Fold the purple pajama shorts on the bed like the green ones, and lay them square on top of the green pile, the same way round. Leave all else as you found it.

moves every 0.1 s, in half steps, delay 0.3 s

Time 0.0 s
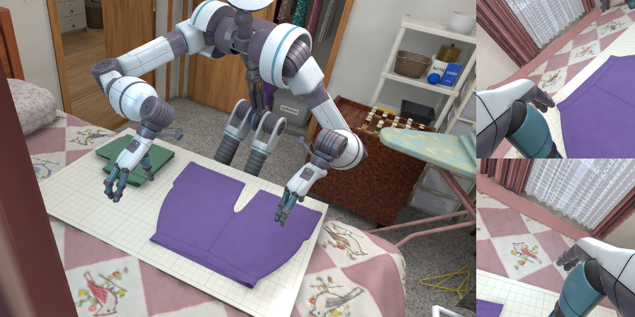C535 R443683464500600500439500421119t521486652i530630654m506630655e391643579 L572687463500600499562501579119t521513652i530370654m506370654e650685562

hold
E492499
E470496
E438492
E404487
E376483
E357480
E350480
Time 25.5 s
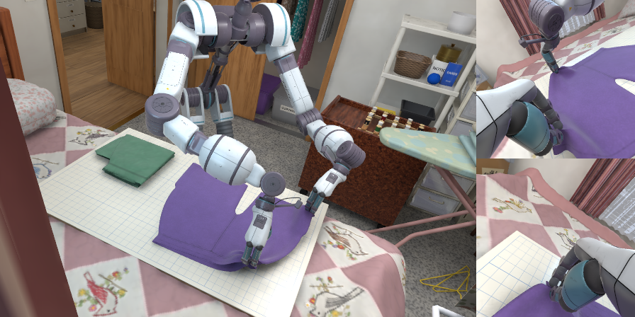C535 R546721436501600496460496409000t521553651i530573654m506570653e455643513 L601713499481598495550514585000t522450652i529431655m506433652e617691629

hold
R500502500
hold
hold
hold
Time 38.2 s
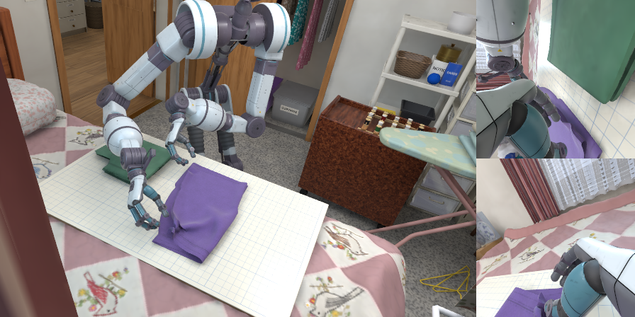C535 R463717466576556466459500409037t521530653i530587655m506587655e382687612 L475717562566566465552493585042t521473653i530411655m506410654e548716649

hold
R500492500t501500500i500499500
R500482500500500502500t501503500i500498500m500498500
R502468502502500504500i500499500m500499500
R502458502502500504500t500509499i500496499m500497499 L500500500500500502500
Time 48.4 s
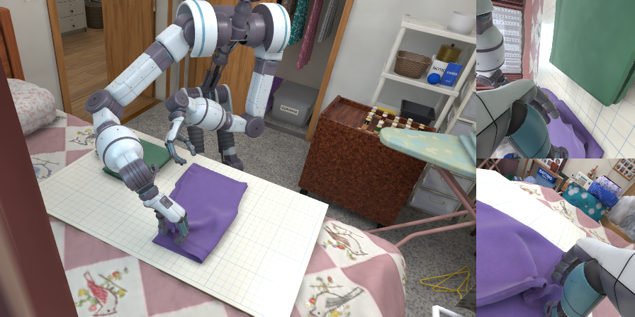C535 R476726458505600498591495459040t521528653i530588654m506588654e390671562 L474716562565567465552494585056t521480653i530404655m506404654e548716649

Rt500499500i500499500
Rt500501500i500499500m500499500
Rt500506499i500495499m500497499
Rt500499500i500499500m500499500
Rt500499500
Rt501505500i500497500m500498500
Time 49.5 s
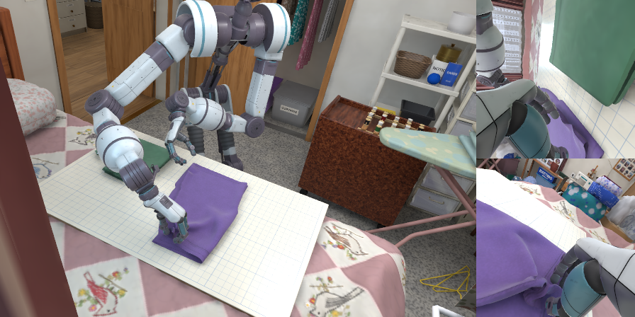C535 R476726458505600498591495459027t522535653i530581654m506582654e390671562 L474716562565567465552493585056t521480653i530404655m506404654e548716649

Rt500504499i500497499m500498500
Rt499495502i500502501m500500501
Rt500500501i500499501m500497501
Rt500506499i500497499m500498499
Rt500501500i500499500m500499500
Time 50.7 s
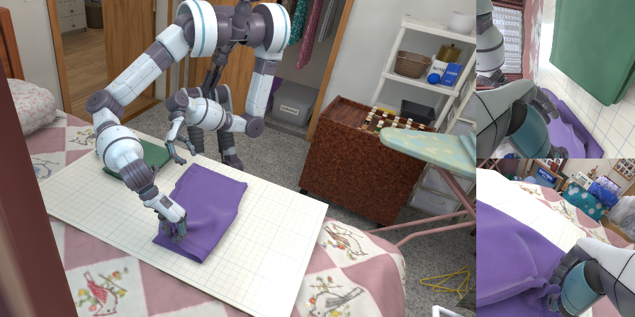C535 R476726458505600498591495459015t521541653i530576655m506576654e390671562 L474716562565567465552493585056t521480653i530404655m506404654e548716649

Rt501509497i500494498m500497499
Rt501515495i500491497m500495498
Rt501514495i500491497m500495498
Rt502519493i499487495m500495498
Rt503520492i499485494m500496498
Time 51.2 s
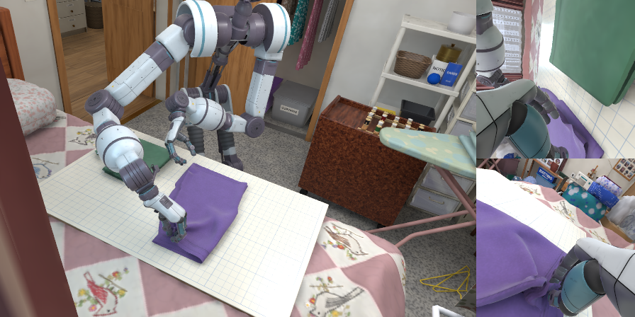C535 R476726458505600498591495459002t522549651i530569653m506572653e390671562 L474716562565567465552493585056t521480653i530404655m506404654e548716649

Ri499484494
Rt503520492m500498500
hold
Ri500483494m501498500
Rt503520491i500482493
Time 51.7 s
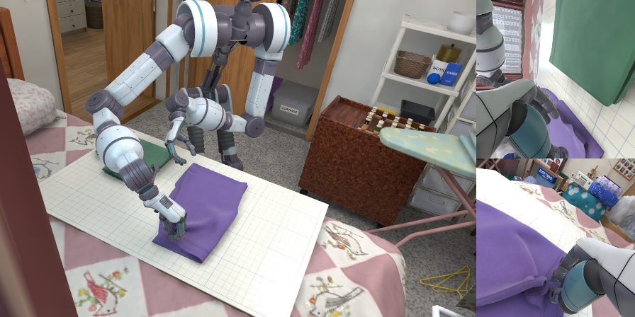C535 R476726458505600498591495459000t521552651i529570654m506565651e390671562 L474716562565567465552493585056t521480653i530404655m506404654e548716649

Rm500498499
Rt503521491
Ri499482493
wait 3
Rm500498500
hold
R498498500
R496496500498500496500i500481493
R494494498496498492500
R492494498495498490500m501498499
R488494497493498488500t504522491
R486492499491498483500m500497499
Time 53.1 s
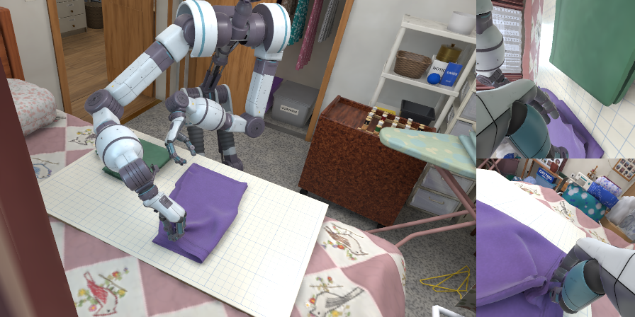C535 R476726458506600497591493459000t520553651i529570655m506563651e389671563 L474716562565567465552494585056t521480653i530404655m506404654e548716649

R484492497491498481500
R482492497489498479500i499481492
R482494497489498479500
R484496497489498481500
R484500495491498481500
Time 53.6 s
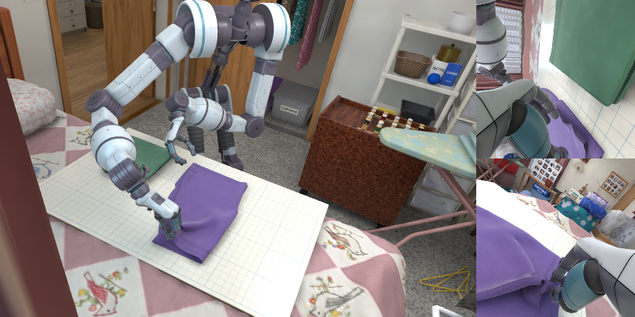C535 R473724457519598491590479462000t520553651i530569655m506563652e387673568 L474716562565567465552494585056t521480653i530404655m506404654e548716649

R484502495491498479500
R484504497491496479500
R484506497489498481500
R484506495489498481500
R486510495491498479500
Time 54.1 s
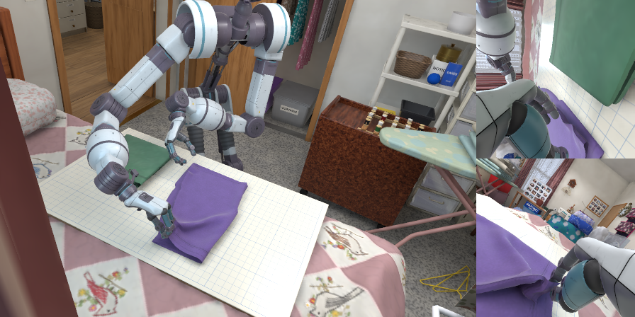C535 R469722456537591483585459467000t520554651i531569655m506563652e390681576 L474716562565567465552494585056t521480653i530404655m506404654e548716649

R486510495491498479500
R486514497491498481500
R484514497491498483500
R488512497493498486500
R490510495493498488500
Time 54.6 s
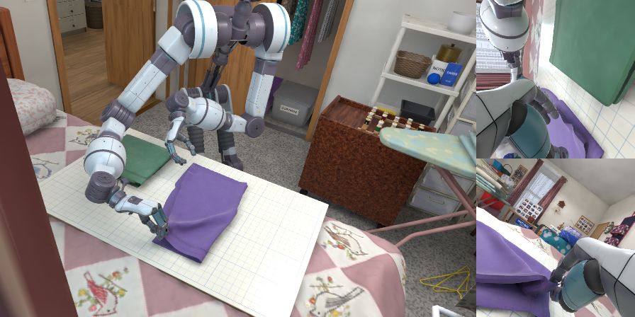C535 R466724454553581476577442473000t520554651i532569655m506563652e397689580 L474716562565567465552494585056t521480653i530404655m506404654e548716649

R494508496494498492500
R496506498496498494500
R498502500e498498498
hold
hold
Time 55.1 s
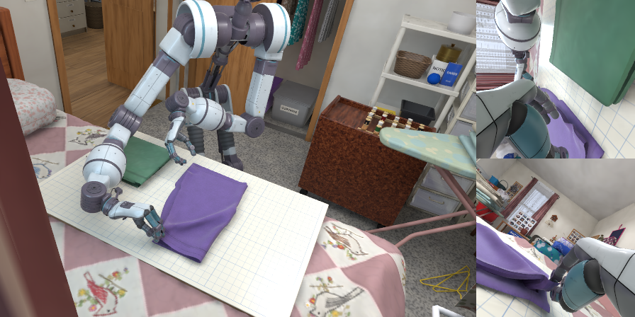C535 R463726453564572472569431479000t520554651i532569655m506563652e404694580 L474716562565567465552494585056t521480653i530404655m506404654e548716649

hold
hold
R500502500t504515494i498485494m501499499
Rt502501499i498495497m500505501
R500502502t502494502i498500500m500506503
R500502502t502488503i499504500m500509503
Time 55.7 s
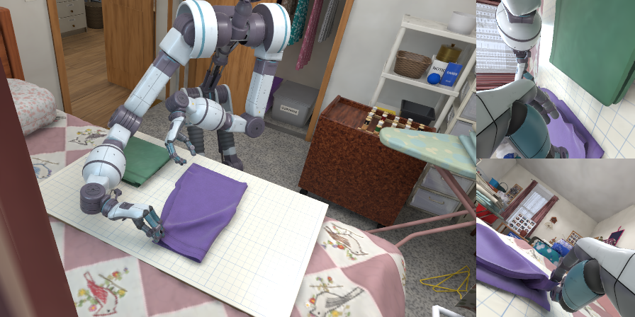C535 R463726453565571471568429480000t520554651i532569655m506563652e404694580 L474716562565567465552494585056t521480653i530404655m506404654e548716649

Rt502485502i499507500m500509501
R500502500t501489501i500507500
Rt500496500i500503500m500503500
Rt500501500
Rt500499500i500501500m500502500
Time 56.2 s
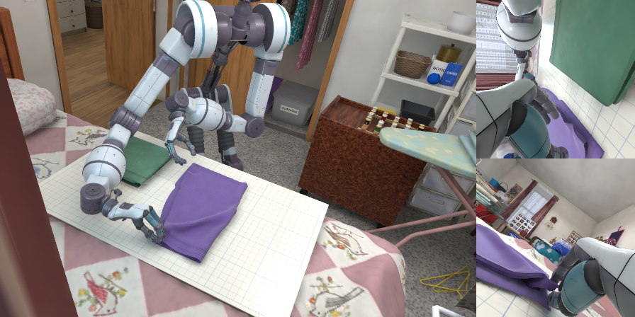C535 R463727454565571471568429480013t521541653i530575654m506574654e404694580 L474716562565567465552494585056t521480653i530404655m506404654e548716649

Rt500498500i500502500m500503500
R500502502i500501500m500502500
Rt500495500i500504500m500504500
R498502502t500496500i500502500m500501500
R488494507502500502500t500492500i500505500m500504500
R473486512504500506500i500502500m500502500
R465480516504500506500t500490500i500504500m500505500
R467478516504502506500t500496500i500502500m500502500
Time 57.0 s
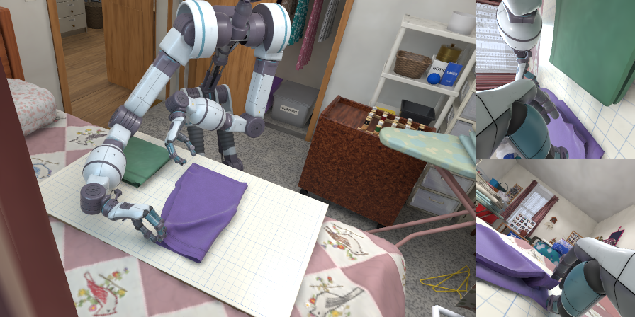C535 R463727454565571471568429480022t521538653i530580655m506580654e404694580 L474716562565567465552494585056t521480653i530404655m506404654e548716649

R477472521511510509500t500497500i500505500m500505500
R486460525517518513500t500500501i500503500m500503500
R494454530521520515500t500497500i500505500m500505500
R494454530521522513500t500499500i500502500m500502500
R494456526521522511500t500497500i500504500m500504500e426440526
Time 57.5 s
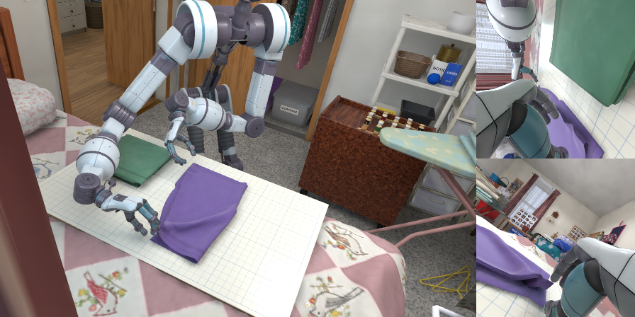C535 R456722458559576473572435474036t521528653i530585655m506585654e395690586 L474716562565567465552493585056t521480653i530404655m506404654e548716649

R497462524519518511500t500499500i500502500m500502500
R497466520515514509500t500497500i500503500m500503500
R497474516512512507500t500499500i500501500m500501500
R499484512508510504500t500498500i500502500m500502500
R500490508506506502500
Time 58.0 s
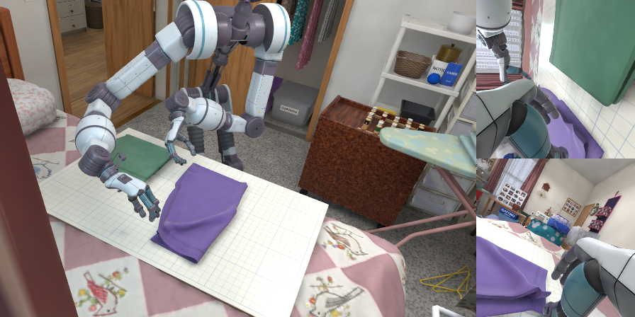C535 R454712466544588480572452449045t521525653i530591655m506591654e376676594 L474716562565567465552493585056t521480653i530404655m506404654e548717649

hold
hold
hold
R500500500
hold
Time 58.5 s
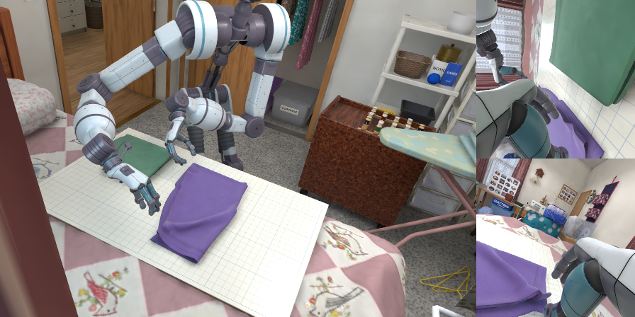C535 R453707468539591483569459441049t521524653i530593655m506593654e370669595 L474716562565567465552494585056t521480653i530404655m506404654e548717649

R502500502500500502500 L502498496
R504502504500498502500 L506496492502498502500t500501500
R506502508500496504500 L513492485504498506500e507496490
R507504512502496504500i500499500m500499500 L517488479504498508500t500502500i500499500m500499500
R511504519502496504500 L526482468503498510500
R515508523502494506500t500501500 L532478460505498512500i500498500m500498500e526492466
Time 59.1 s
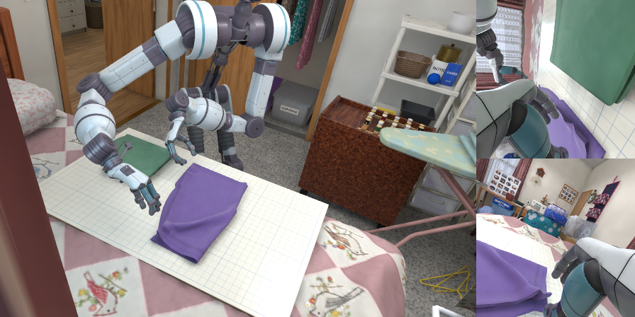C535 R453707469538591483570459441049t521523653i530593655m506593654e370668595 L475716561565567465552493585056t521480653i530404655m506404654e548716649

R516506527502492508500 L541474450507496516500e550482435
R520508529501490510500i500499500m500499500 L545472445509496519500t500502500e565474420
R524510534503488510500t501503500i500498500 L550472441509496521500i500499500m500499500e569468418
R524512537503488512500t500501500 L550474441509496521500i500499500m500499500e573464422
R524510539503488512500t500502500i500498500 L548476441509494521500t500502500i500498500m500498500e574460428
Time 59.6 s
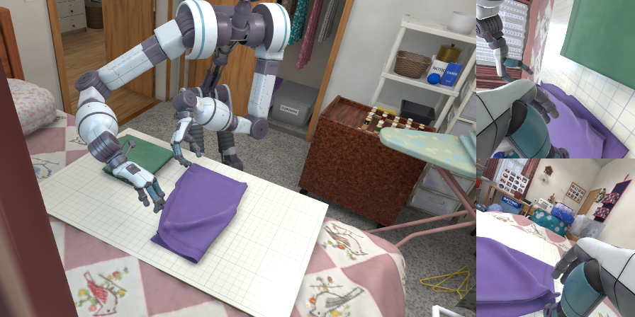C535 R456709474534593486575464444048t521524653i530592655m506592654e368666595 L481712553559575470551495586060t521482653i530402655m506402654e554714641

R524510541503488512500t500506499i500496499m500498499 L548476441509494521500e559466447
R526512540503488512500t500499500i500499500m500500501 L550480441509496523500i500498500m500498500e540480474
R526512540503488512500t500503500i500498500m500499500 L548484443509496523500e527492492
R524510539503488510500t500498500i500501500 L548486443509496521500t500502500i500498500m500498500
R526510540503488510500t500501500i500499500 L548488443509496521500m500499500
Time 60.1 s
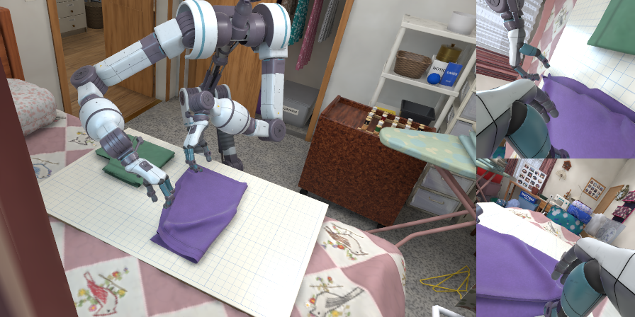C535 R462712484525596491584474452042t521527653i530589654m506591654e365660594 L493706537545586478548497588064t521484653i530400654m506400654e572705622

R524512539503488512500t500505500i500497500m500498500 L550492441507496520500t500502500i500498500m500498500
R526510540503488512500t500501500i500499500m500497500 L550494441507496520500i500499500m500499500
R526512542503488512500t500502500i500498500m500499500 L550498443507496520500t500502500i500498500m500498500
R526512540501488510500t500498500i500501500m500499500 L548498443509496521500i500499500m500499500
R524512537503488510500m500499500 L550500443509496519500t500502500i500498500m500498500
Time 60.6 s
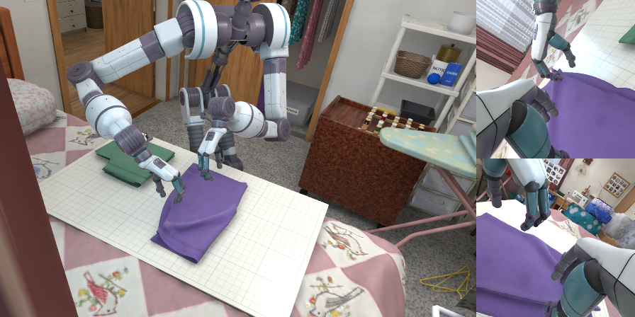C535 R468715495515599495591484461039t521529653i530587654m506590654e363655590 L505703523528595487546499589068t521486653i530398654m505398654e577703619

R520510533503488510500t500499500 L548502443507496518500i500499500m500499500
R518508527502490508500t500502500i500499500m500501500 L543506448505496518500t500502500i500498500m500498500e517488487
R517506525502492506500t501506500i500496500m500499500 L537504456505496516500i500499500m500499500e529482484
R513504521502494506500t500501500i500499500m500500501 L530502466503496512500i500499500m500499500e531480484
R509504515502496504500t500503500i500497500m500497500 L524502473504498508500e531482486
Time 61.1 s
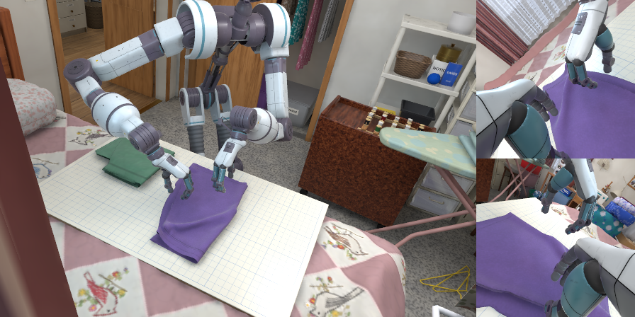C535 R474718505505600498595495471038t521529653i530587654m506587654e362651585 L517703508511599496543499590073t521488653i530396654m505395654e580700616

R507504510502498502500t500497500i500502500m500499500e501492490 L515502483502498506500e523488491
R504502506502498502500e501492490 L509500489
Ri500502500 L504500494500500502500
L502500498500500502500
hold
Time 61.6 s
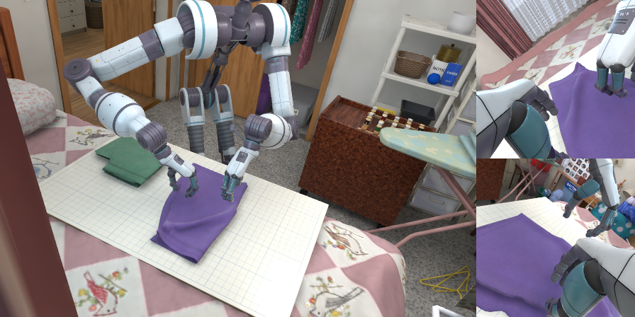C535 R477720510501600500597499475032t522533653i530584654m506586654e363649582 L524704499501600500541499591075t521490653i530394654m505394654e587696612

hold
R500504502
R500508502
R498516502
R498520502
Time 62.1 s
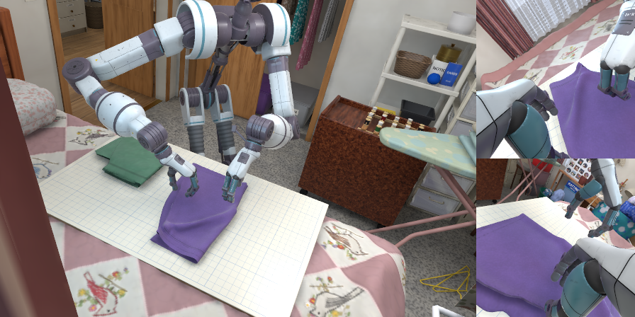C535 R477720511500600500597500476036t522530653i530586654m506586654e363649582 L525704499500600500540500591075t521490653i530394654m505394654e587695612

R498524504
R500524504
R500524502
R500522500
R500516498
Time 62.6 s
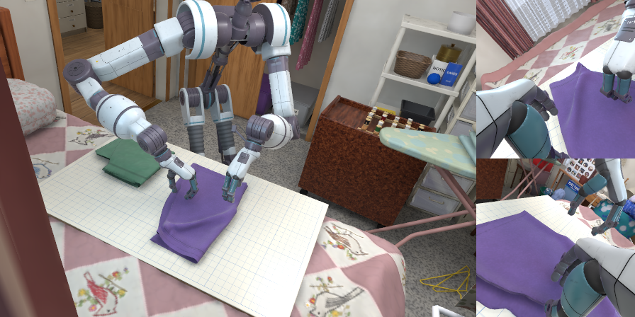C535 R476724511500600500597500476036t522530653i530586654m506586654e363650583 L525704499500600500540500591075t521490653i530394654m505394654e587695612

R500512500t500501500i500499500m500498500
R496506502t500500501i500500501m500499500
R494502502t501510498i500494499m500497499
R494500502t501521495i500486497m500493498
R494500502t502527492i500482495m500490497
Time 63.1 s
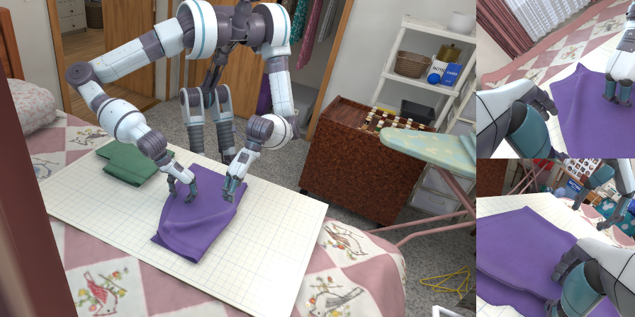C535 R476729511500600500597500476035t522530653i530586654m506586654e364653584 L525704499500600500540500591075t521490653i530394654m505394654e587695612

R492500502t502520494i500487496m500492498
R492500502t501512496i500491497m500494498
R494500502i500491497m500495499
R494500502t501511496i499490497m500495499
R494500502i499489497m500496500
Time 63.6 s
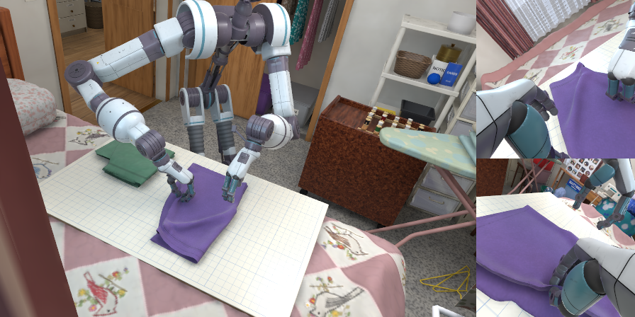C535 R475729512500600500597500476002t523552648i530572652m506576652e363652585 L525704499500600500540500591075t521490653i530394654m505394654e587695612

R492500502t501512496i499488497m500496500
Rt501513495i500487496m500496499
Rt501514495i500486495m500495499
R500500500t502515495m501495499
Ri500486495
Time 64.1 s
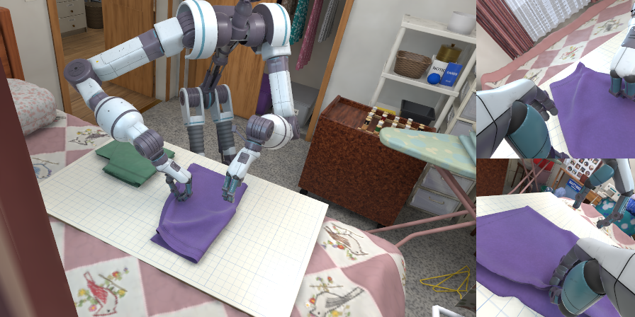C535 R473729512500600500597500476000t523552649i529572653m506571652e362651586 L525704499500600500540500591075t521490653i530394654m505394654e587695612

Rt501516494i499485495m500495498
R498500500m500494498
Rt501517493i499484494
Ri500483494
Rm500494498
Rt502518493
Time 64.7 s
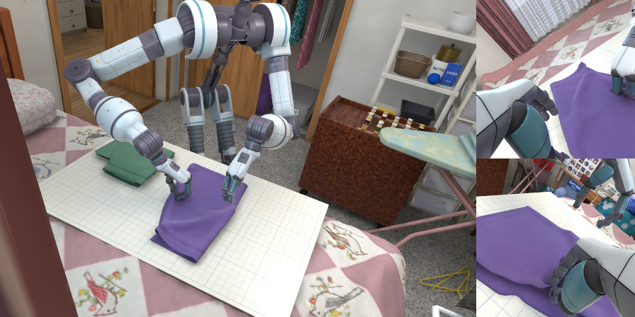C535 R473729512500600500597500476000t523552650i529572654m506570653e362651586 L525704499500600500540500591075t521490653i530394654m505394654e587695612

hold
Ri500483493m501494497
Rt502519492
R500500502498500498500i499482493
R498500502496500496500
R496500504495500490500
R492500508493500484500
R489500509491500477500
